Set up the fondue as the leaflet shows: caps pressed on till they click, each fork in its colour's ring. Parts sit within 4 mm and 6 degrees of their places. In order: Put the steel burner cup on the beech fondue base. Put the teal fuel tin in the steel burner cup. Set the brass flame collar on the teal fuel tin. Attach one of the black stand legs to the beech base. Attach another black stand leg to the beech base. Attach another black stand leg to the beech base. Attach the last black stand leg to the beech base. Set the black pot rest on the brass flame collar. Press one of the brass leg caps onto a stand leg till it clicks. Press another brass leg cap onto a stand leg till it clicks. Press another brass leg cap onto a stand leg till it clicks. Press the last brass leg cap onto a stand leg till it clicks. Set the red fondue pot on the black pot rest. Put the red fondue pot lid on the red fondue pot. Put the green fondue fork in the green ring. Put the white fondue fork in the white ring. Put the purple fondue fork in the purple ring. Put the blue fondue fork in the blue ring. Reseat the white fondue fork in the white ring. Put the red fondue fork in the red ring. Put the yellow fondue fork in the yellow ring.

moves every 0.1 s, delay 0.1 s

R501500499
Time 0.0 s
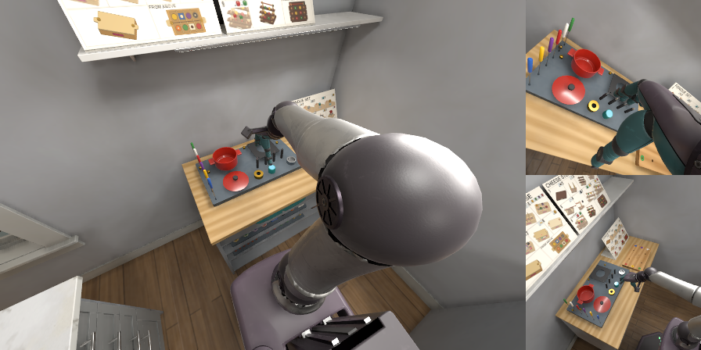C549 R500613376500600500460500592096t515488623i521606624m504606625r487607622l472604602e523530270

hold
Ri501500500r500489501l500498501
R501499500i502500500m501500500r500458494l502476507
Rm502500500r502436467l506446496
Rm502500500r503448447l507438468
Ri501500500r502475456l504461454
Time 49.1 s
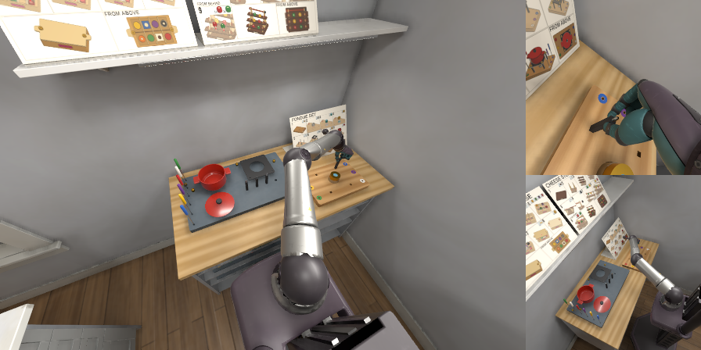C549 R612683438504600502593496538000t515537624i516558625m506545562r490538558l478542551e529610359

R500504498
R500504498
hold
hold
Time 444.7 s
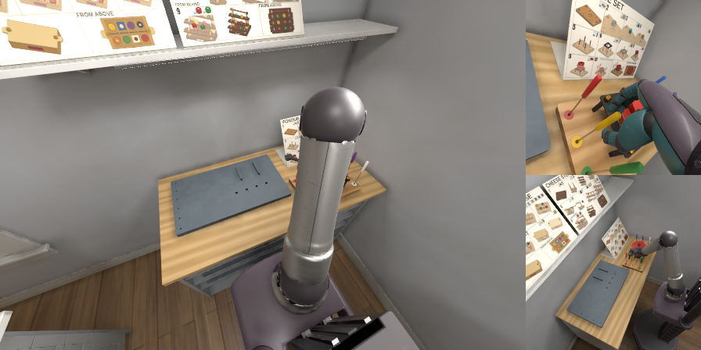C549 R553660394503599513538487591032t514526624i521571626m504575625r490538559l479539554e527541314

Ri500503500
hold
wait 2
R500488498t502502500i503497500m503497500r500502507l500500506
R501477498t502504500i502498500m503498500l500500505
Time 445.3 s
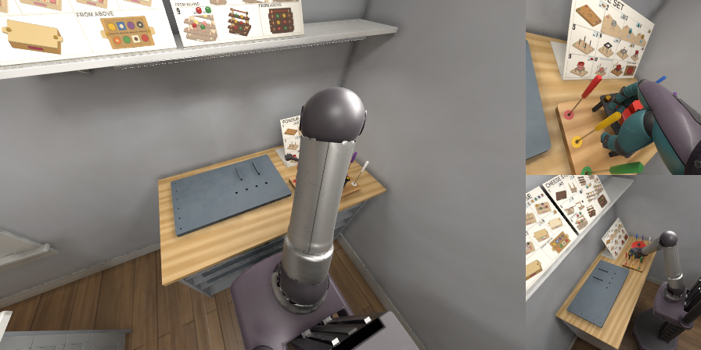C549 R553660394503599513538487591040t513520624i521575625m504575625r490538559l479539554e527541314

R501471499499500500500t502502500i502497500m502497500r500502506l500500505
R502473500497500501500t501503500r500501501l500500501
R502483502494500501500t500499500i500499500r500501501
R504491503492501501500
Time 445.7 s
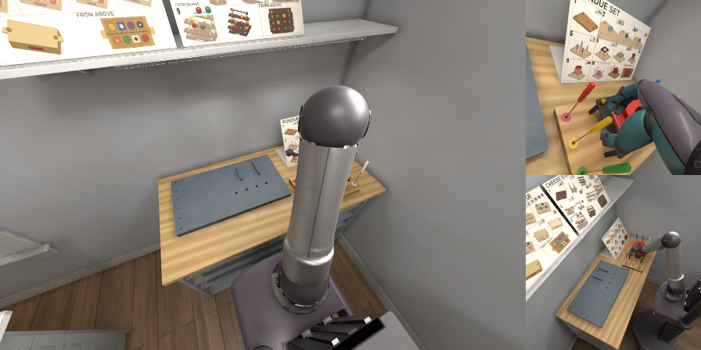C549 R554653395502599512538488592034t515523624i524572625m506572625r490540566l479539560e525538309

R503497503
hold
hold
hold
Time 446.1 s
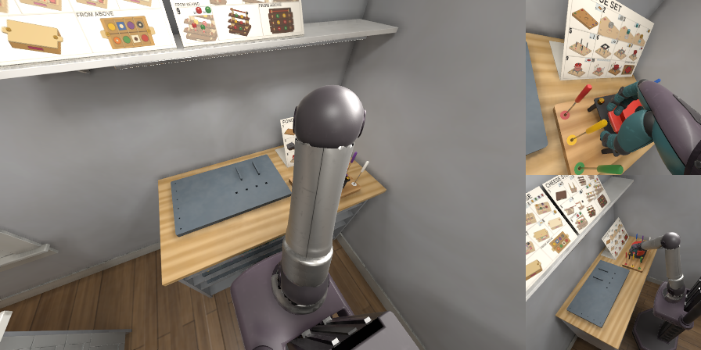C549 R555651395502600505539494592034t515522624i523571625m506572625r490541566l478539559e523538309

hold
R500509499t500504500i500495500m500495500
R500518499500500499500
R500525499i500495500m500495500
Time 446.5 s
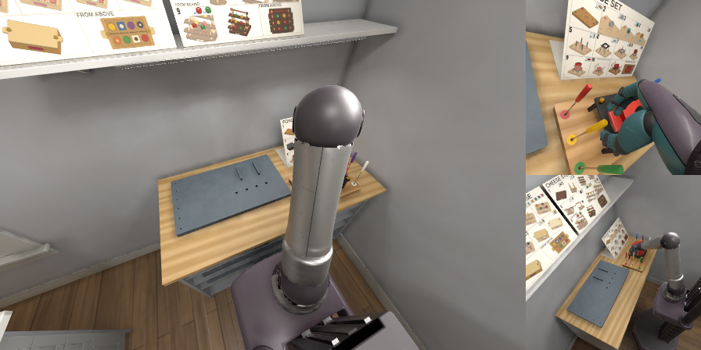C549 R555652395502600505539495592031t515524624i523569626m506569625r490541566l478539559e523538309

R501524499t500503500i500495500m500495500
R501518499t500503500i500495500m500495500
Rt500503500i500495500m500495500
R500503499t500503500i500494500m500495500
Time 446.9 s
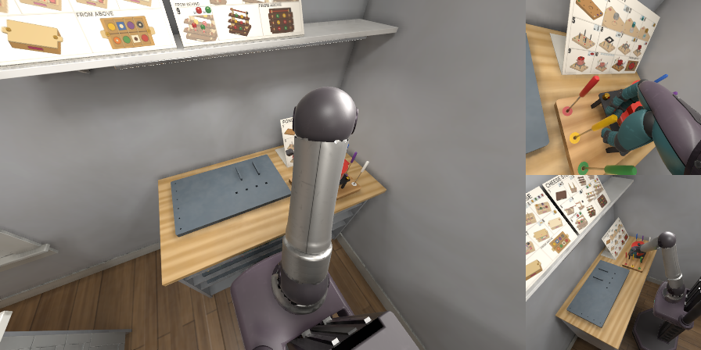C549 R555660395503600505539494592020t515528624i523563626m506563625r490541566l478539559e524541315

Rt500504500i500495500m500495500
Ri500494500m500495500
Rt500504500i500494500m500495500
Rt500504501i500494500m500495500
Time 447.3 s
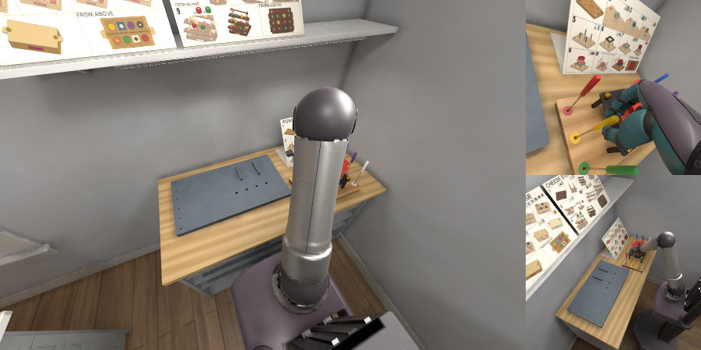C549 R555660395503600505539494592010t515531624i523556626m506557626r490541566l478539559e524541316

Ri500495500m500494500
Rt500502499i500498499m500499499r500500499
Rt501507497i499497498m500498498r500500498l501501499
Rt501512496i498495497m499496497r500500497l501500497
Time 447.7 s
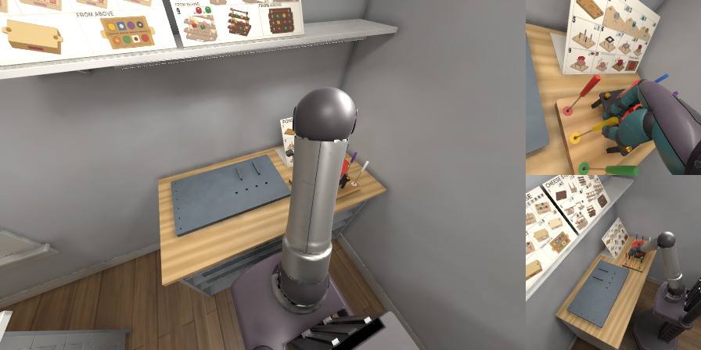C549 R555660395503600505539494592006t515532625i524552626m506554626r490541566l478539559e524541316

Rt501511496i499499498m500497498r500500497l501501497
Rt502509497i500500499m500498499r500499498
Rr500499498
Ri499496499
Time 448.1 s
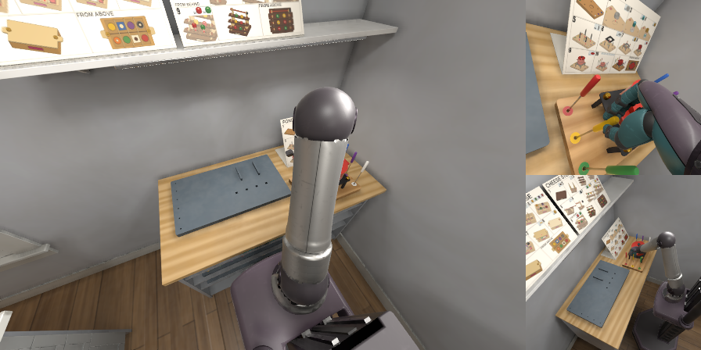C549 R555660395503600505539494592005t515534624i524553626m506554625r490540563l479540556e524541316

Rt500506499r500499498
hold
hold
hold
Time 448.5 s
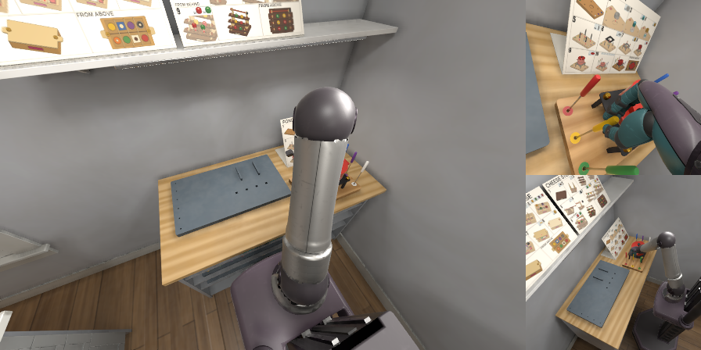C549 R555660395503600505539494592005t515533624i523553626m506554625r490539561l479540556e524541316

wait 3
R500493499
R500486499
R500481499
R500478498
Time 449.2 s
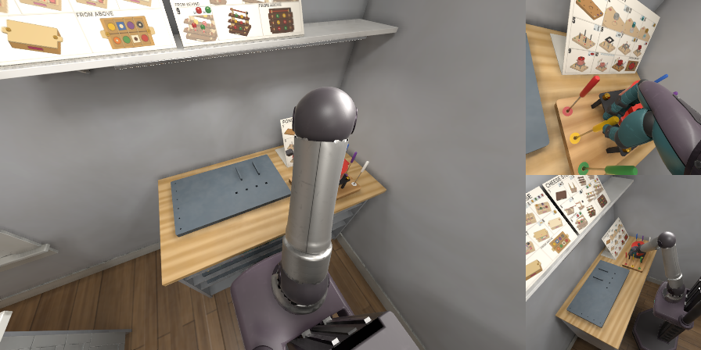C549 R555659395503600505539494592005t515533624i523553626m506554625r490539561l479540556e524541314

R500478498
R499480498501500499500
R498489497503502499500
R497498496505502498500
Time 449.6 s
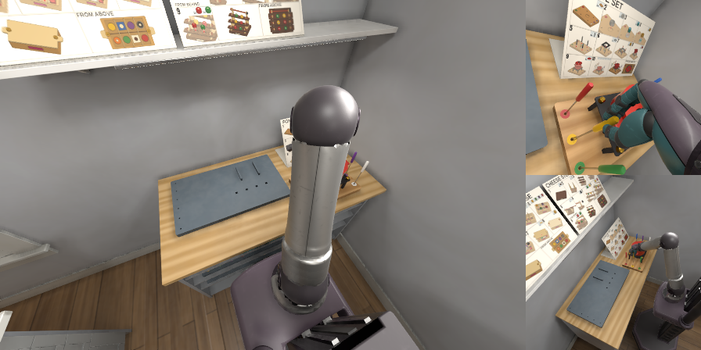C549 R554652395503600505539494592005t515533624i523553626m506554625r490539561l479540556e522538310

R498503497504502498500
hold
hold
hold
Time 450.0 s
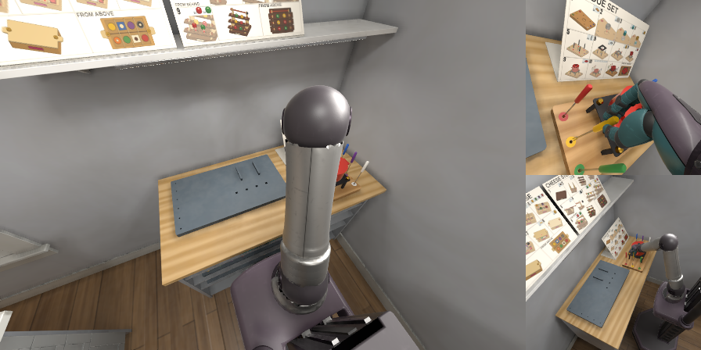C549 R554652395505599509541490591005t515533624i523553626m506554625r490539561l479540556e519538310

hold
R500499498
R500501497
R499503496
R499505496
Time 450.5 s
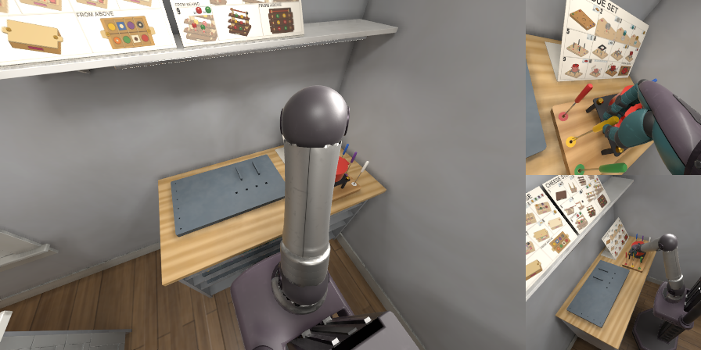C549 R554652395505599509541489591005t515533624i523553626m506554625r490539561l479540556e518538310

R500506496
R500506497
R501505498
R500505499
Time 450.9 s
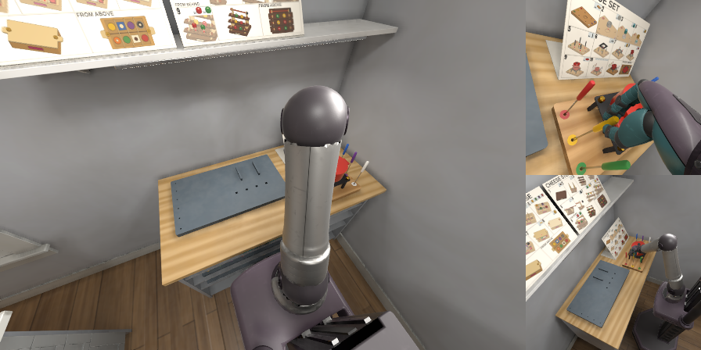C549 R553654394505599509541489591005t515533624i523553626m506554625r490539561l479540556e519539310

R500505499
R500506500
R501506500
R501506501
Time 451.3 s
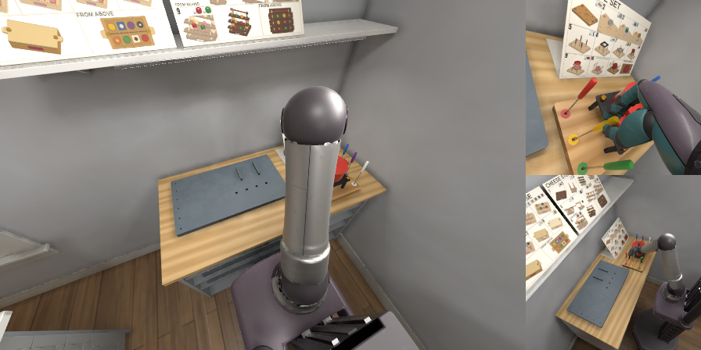C549 R553656394505599509541489591005t515533624i523553626m506554625r490539561l479540556e519539312

R502505501
R502506501
R502506501
R501506500
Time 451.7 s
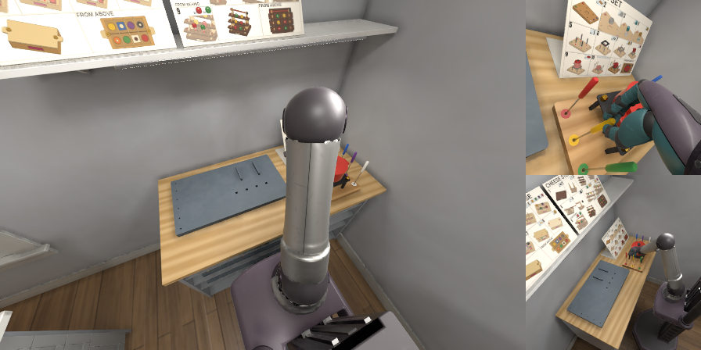C549 R554658395505599509541489591005t515533624i523553626m506554625r490539561l479540556e520540314

R501506500
R501505499
R501505499
R501504499
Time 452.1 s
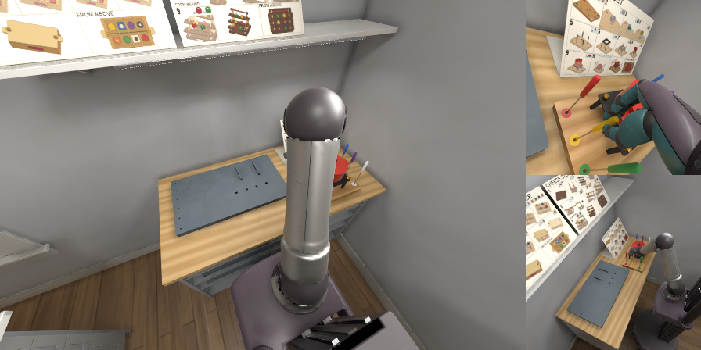C549 R554660395505599509541489591005t515533624i523553626m506554625r490539561l479540556e520541316

hold
hold
R500500499
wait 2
Rt499500500i500502501m501503500r500499498
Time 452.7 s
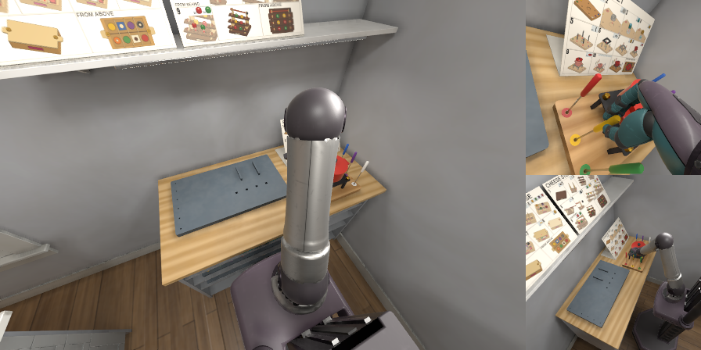C549 R554661395505599509541489591005t515533624i523553626m506554625r490539561l479540556e521542317

Rt499500500
Rt500501500i499503501
Rt501500500i499503501m501503500
hold
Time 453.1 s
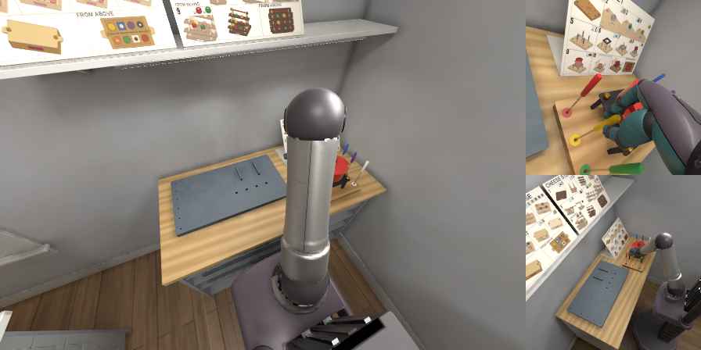C549 R554661395505599509541489591009t514533624i523556627m507557625r491538560l479540556e521542317

Rm501503500
Ri501502501m500503500
hold
Ri501502501m499503500
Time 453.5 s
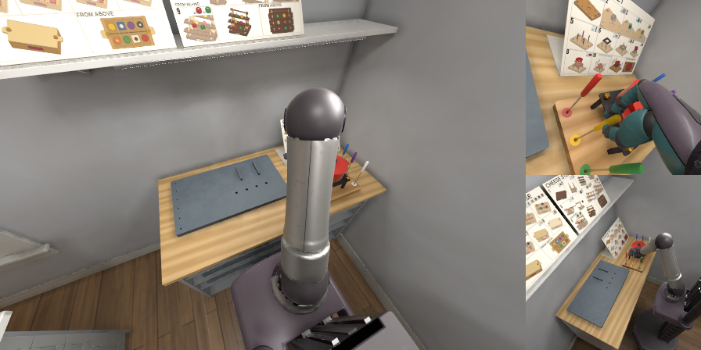C549 R554661395505599509541489591011t515533624i523558628m508561625r491538560l479540556e521542317

Ri499503501m499503500
hold
Ri499503501m499503500
Ri499503500
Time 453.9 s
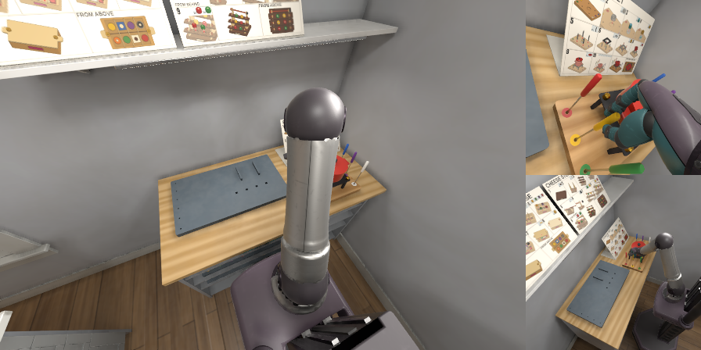C549 R554661395505599509541489591014t515533624i522561628m507564625r491538560l479540556e521542317

Rm499503499
Ri499503500m499503499
Ri499503501m499503500
Rt499494500i499503501m499504501
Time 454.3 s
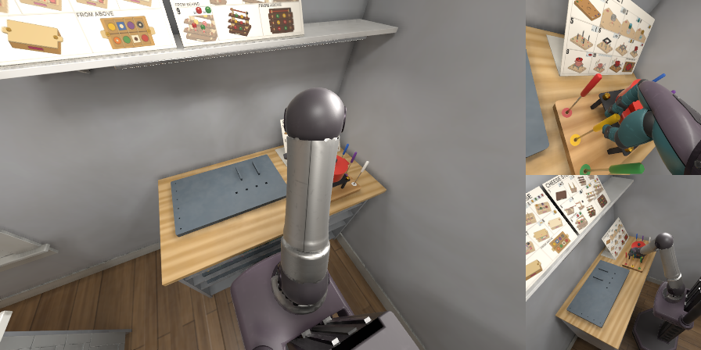C549 R554661395505599509541489591016t515533624i521560628m506567624r491538560l479540556e521542317

Rm499504500
Rt499493500i500502500m499504500
Rt499493500m499504500
Rt499493500i500503501
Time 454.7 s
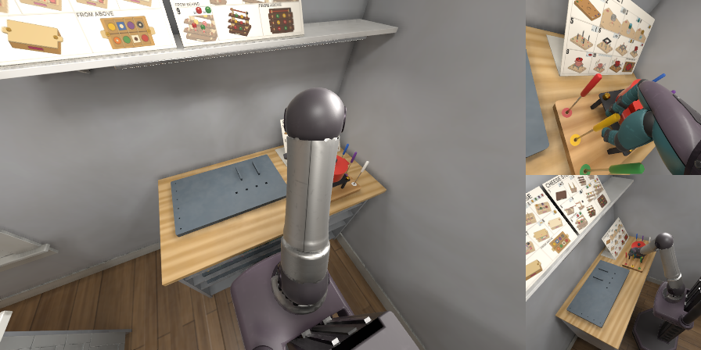C549 R554661395505599509541489591024t514527624i520561628m505572625r491538560l479540556e521542317

Ri500503501
hold
Ri500502500
hold
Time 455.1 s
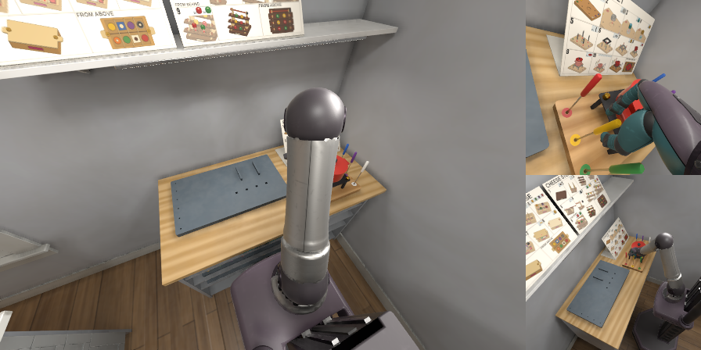C549 R554661395505599509541489591033t514521624i520563628m504575625r491538560l479540556e521542317

Ri500503500
Ri500503500
Ri500503500
Ri500503500
Ri500503500
Ri500503500
Ri500503500
Ri500503501
Ri500503501
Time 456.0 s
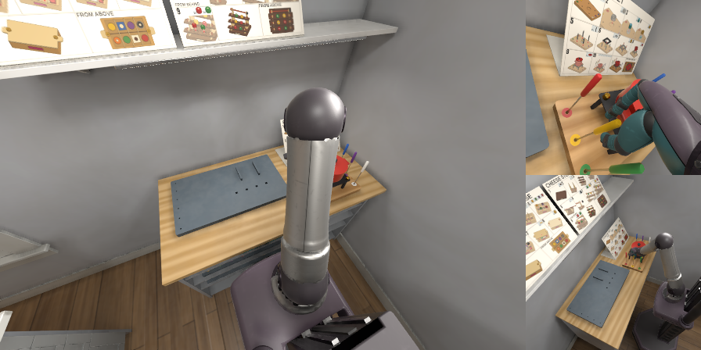C549 R554661395505599509541489591031t513520624i520558627m504575625r491538560l479540556e521542317

hold
Ri500502500
hold
hold
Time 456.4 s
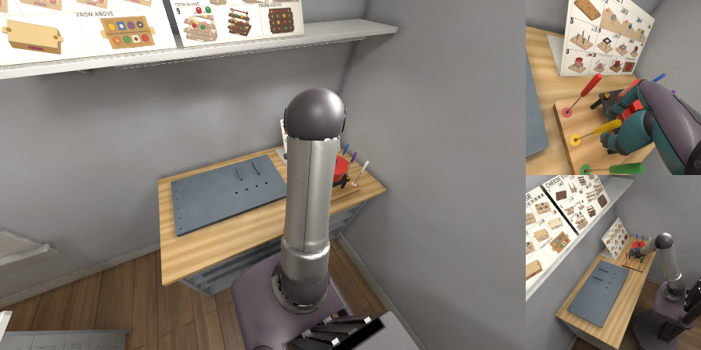C549 R554661395505599509541489591031t513520624i520559628m504575625r491538560l479540556e521542317

Ri500503501
Ri500503501
hold
Ri500502500
hold
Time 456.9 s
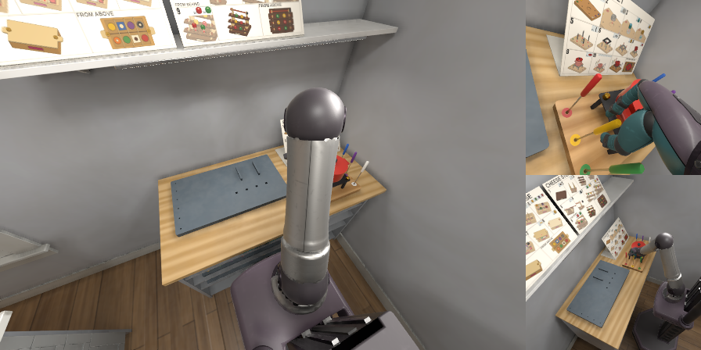C549 R554661395505599509541489591032t513520624i520560628m504575625r491538560l479540556e521542317

hold
R500490498i500503501
R500480498i500503501
R501469498
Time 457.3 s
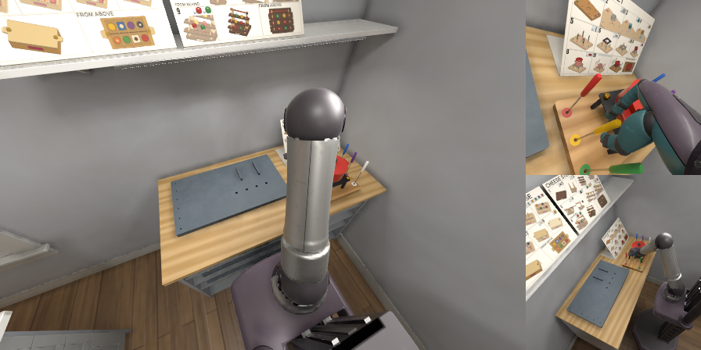C549 R554661395505599509541489591031t513520624i520559628m504575625r491538560l479540556e521542316

R501466499i500502500
R500474499
R500485499
Ri500503501
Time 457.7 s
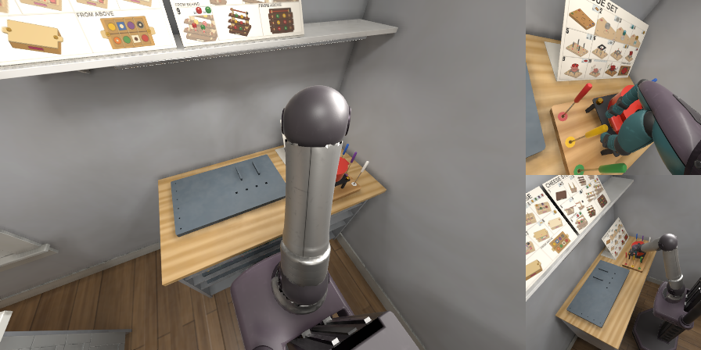C549 R554652395505599510541489591031t513520624i520559628m504575625r491538560l479540556e519538309

Ri500503501
hold
Ri500502500
R500497499t502500500i502507500m502499500r500501505l500500502
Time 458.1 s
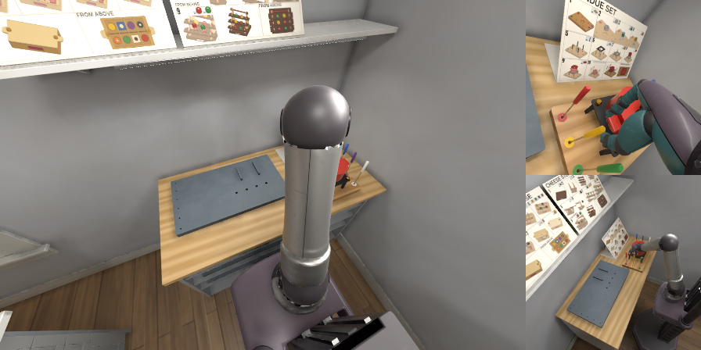C549 R554650395505599509541489591032t513520624i520561628m504575625r491538560l479540556e518538308

R500486498t502491500i504521499m502508500
R500473497t501491500i504522498
R499463490l500500502
R498459483r499501501
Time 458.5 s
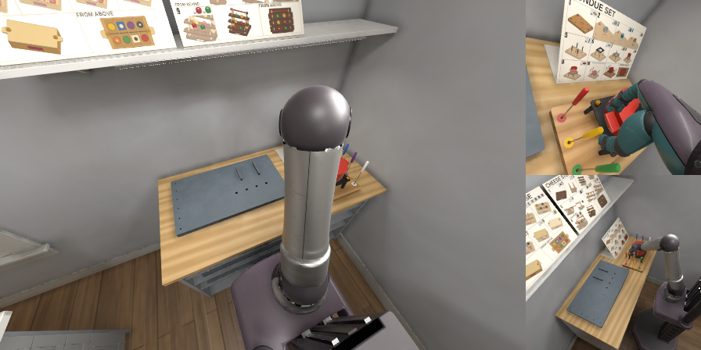C549 R554647394505599509541489591048t515514624i523575628m506580625r491539564l479540558e517537306

R497463479i500503499
R497470479r500501501l500499501
R498481485
hold
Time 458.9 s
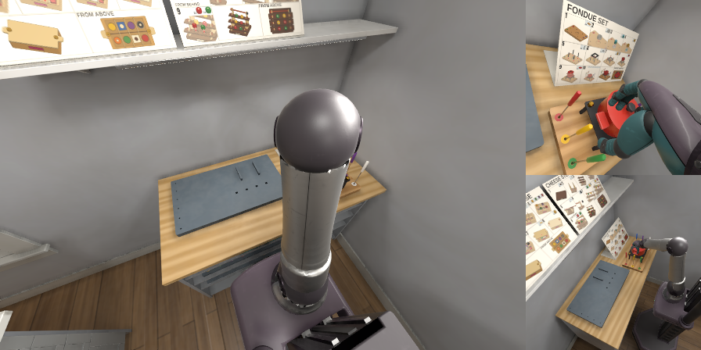C549 R553635389505599510541489591056t515511624i524582626m506583625r490540565l479540559e515533294

hold
hold
R500499499
hold
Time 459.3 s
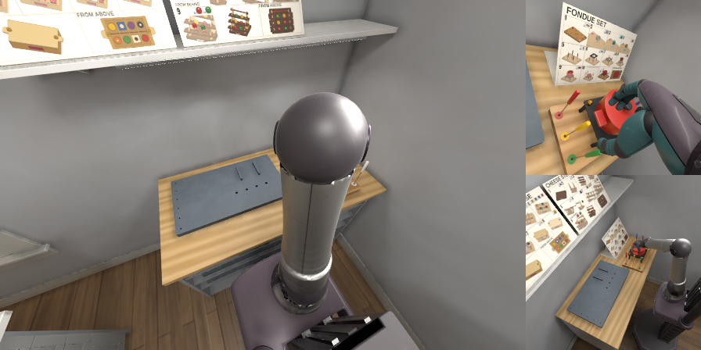C549 R553633387505599510541489591056t515511624i524582625m506583625r491540566l479539560e515532290

hold
hold
hold
hold
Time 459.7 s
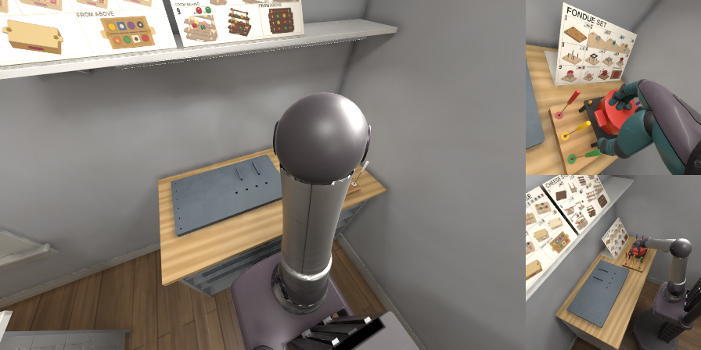C549 R553633387505599509541489591056t515511624i524582625m506583625r491540566l479539560e515532290

hold
hold
hold
hold
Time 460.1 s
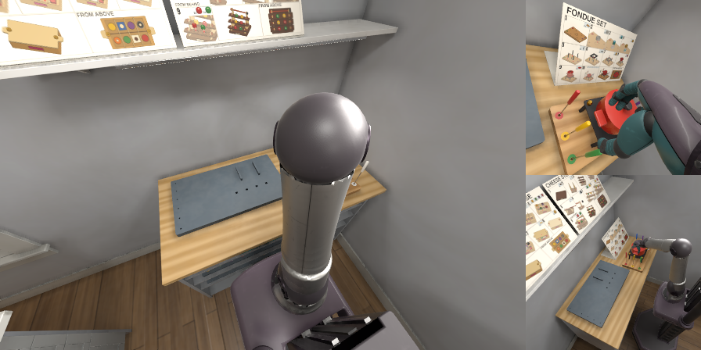C549 R553633387505599509541489591056t515511624i524582625m506583625r491540566l479539560e515532290

done
